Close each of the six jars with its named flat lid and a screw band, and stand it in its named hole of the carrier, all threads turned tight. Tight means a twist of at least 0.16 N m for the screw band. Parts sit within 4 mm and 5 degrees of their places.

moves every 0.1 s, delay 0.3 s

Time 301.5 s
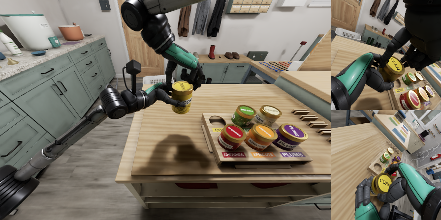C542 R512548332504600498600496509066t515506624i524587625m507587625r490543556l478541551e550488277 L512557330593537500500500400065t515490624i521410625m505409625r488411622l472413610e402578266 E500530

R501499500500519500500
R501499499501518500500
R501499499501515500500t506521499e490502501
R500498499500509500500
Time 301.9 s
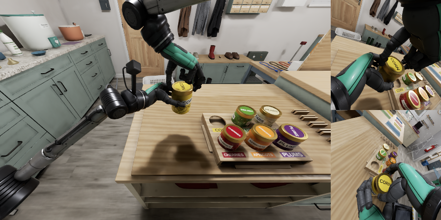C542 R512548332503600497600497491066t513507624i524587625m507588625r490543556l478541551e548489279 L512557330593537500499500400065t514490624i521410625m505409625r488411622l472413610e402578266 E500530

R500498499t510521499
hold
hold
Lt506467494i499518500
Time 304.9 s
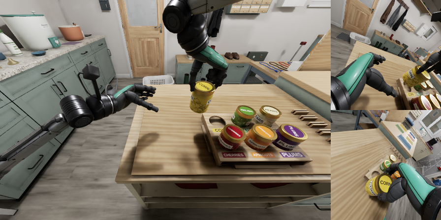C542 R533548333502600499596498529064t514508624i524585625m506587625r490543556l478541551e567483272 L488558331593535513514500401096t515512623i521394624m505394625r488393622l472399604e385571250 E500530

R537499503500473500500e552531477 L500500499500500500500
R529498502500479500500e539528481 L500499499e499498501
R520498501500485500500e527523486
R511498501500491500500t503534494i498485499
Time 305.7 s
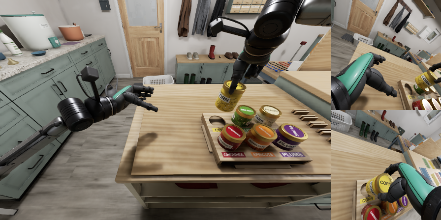C542 R558549335501600500556500583064t514508624i524586625m506587625r490543556l478541551e607502257 L487558331592534517518500402096t515512623i521394624m505394625r488393622l472399604e384572249 E500530

hold
hold
R499497500
hold
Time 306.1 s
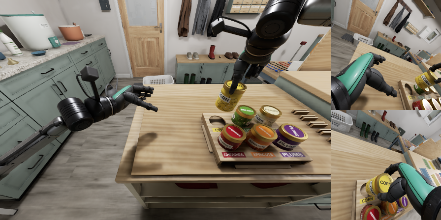C542 R558549335501600500556500583064t514508624i524586625m506587625r490543556l478541551e608503257 L487558331592534517518500402096t515512623i521394624m505394625r488393622l472399604e384572249 E500530

hold
hold
hold
hold
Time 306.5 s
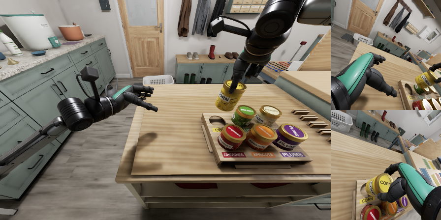C542 R558548335501600500556500583064t514508624i524586625m506587625r490543556l478541551e608502257 L487558331592534517518500402096t515512623i521394624m505394625r488393622l472399604e384572249 E500530

R499505499500500499500
R498514500499500498500
R497526500498500496500
R496534500498500495500
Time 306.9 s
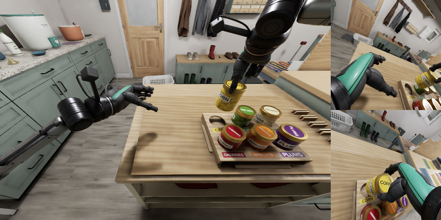C542 R558549335501600500556500583064t514508624i524586625m506587625r490543556l478541551e607502257 L487558331592534517518500402096t515512623i521394624m505394625r488393622l472399604e384572249 E500530

R497536500t504534494i498484499m500483496e496506510
R499534500500500498500e497504507
R500526499e499505505
R500520499
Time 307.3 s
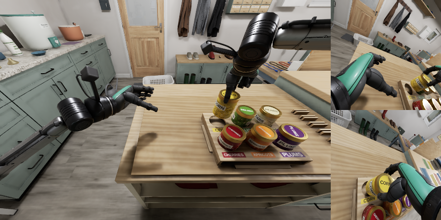C542 R557561335506600497556499583064t515508624i524586625m506587625r490543556l478541551e606504260 L487558331592534517518500402096t515512623i521394624m505394625r488393622l472399604e384572249 E500530

R500517500
R500518500t501535494
R499517500
R499514499
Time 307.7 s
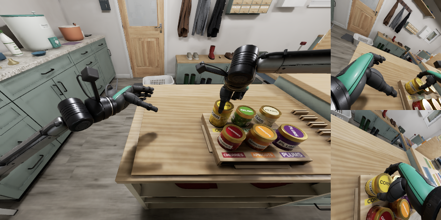C542 R557572336507600498556498583064t517507624i524586625m506587625r490543556l478541551e606507263 L487558331592534517518500402096t515512623i521394624m505394625r488393622l472399604e384572249 E500530

R500508499
Rt500534494
hold
hold
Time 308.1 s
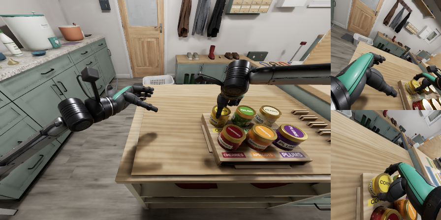C542 R557579335507600498556498583064t516508624i523586625m506587625r490543556l478541551e605510265 L487558331592534517518500402096t515512623i521394624m505394625r488393622l472399604e384572249 E500530

hold
hold
hold
R500500500
hold
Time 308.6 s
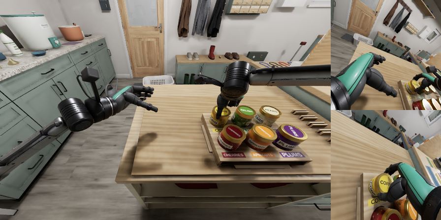C542 R557580336507600498556498583064t515508624i523586625m506587625r490543556l478541551e606510265 L487558331592534517518500402096t515512623i521394624m505394625r488393622l472399604e384572249 E500530

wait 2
Rt501518499i499492500m501491499
R500500499500501500500t500499500i500499500m500499500
Ri500501500m500501500
R499498499t500499500i500502500m500501500
R499491499t500499500i500502500m500502500
R500481499t500498500i500502500m500502500e499492496
R501470499t500491500i500508500m500508500r500498503l501499503e500489493
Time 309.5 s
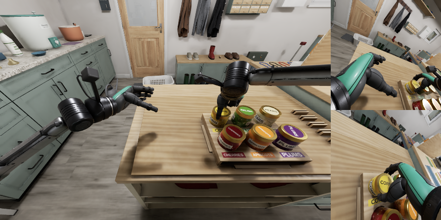C542 R557580336507600498557498582068t514506624i524588625m506589625r490543556l478541551e605510265 L487558331592534517518500402096t515512623i521394624m505394625r488393622l472399604e384572249 E500530

R502463500t501488500i500514500m500513500r500499503e501488491
R510460500500499500500t501485499i500514499m500514500r500498507l501498506e506491486
R519461500t501490498i500509498r500500504
R530465500r500500504
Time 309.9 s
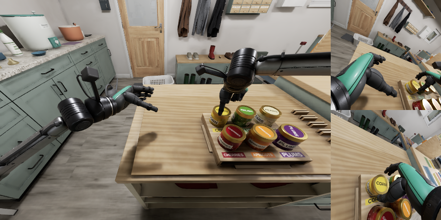C542 R557571335507600498557498582079t514500624i524594626m506595625r490542557l478541552e606507263 L487558331592534517518500402096t515512623i521394624m505394625r488393622l472399604e384572249 E500530

R537469499r500500502l500500503
R540472499i500503499r500500502l500500502e517512480
R538473500t501500501e514513484
R530479500r500499501l501500501e510510488
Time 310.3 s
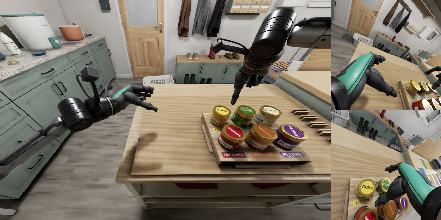C542 R566556336507600498556498583096t515488623i524602625m506606625r490542563l479539557e609505257 L487558331592534517518500402096t515512623i521394624m505394625r488393622l472399604e384572249 E500530

R521485500r500499501e506504491
R511492500t499499500
Rr500499501
hold
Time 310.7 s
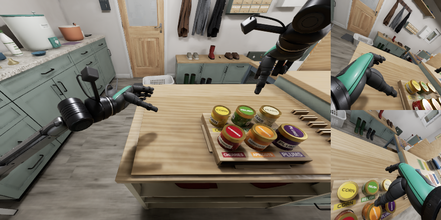C542 R580546335506600498556498583096t516488623i524604625m506606625r490541565l479539559e615510249 L487558331592534517518500402096t515512623i521394624m505394625r488393622l472399604e384572249 E500530

hold
hold
hold
hold
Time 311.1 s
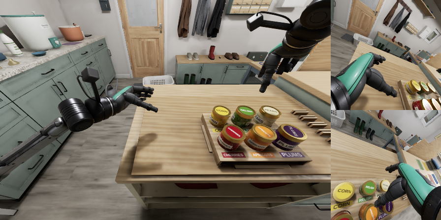C542 R582545336507600498556498583096t515487623i524604625m506606625r490540566l479539560e616511248 L487558331592534517518500402096t515512623i521394624m505394625r488393622l472399604e384572249 E500530

hold
hold
hold
hold
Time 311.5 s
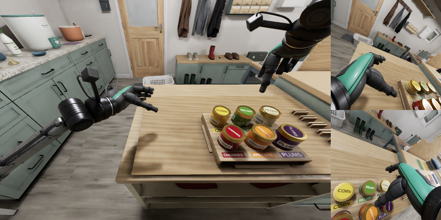C542 R582545336507600498556498583096t515487623i524604625m506606625r490540566l479539560e616511248 L487558331592534517518500402096t515512623i521394624m505394625r488393622l472399604e384572249 E500530

hold
hold
hold
hold
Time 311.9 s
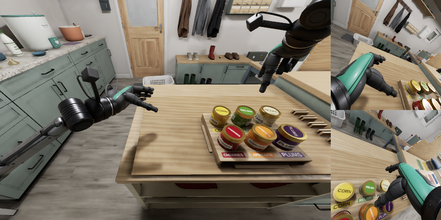C542 R582545336507600498556498583096t515487623i524604625m506606625r490540566l479539560e616511248 L487558331592534517518500402096t515512623i521394624m505394625r488393622l472399604e384572249 E500530

done
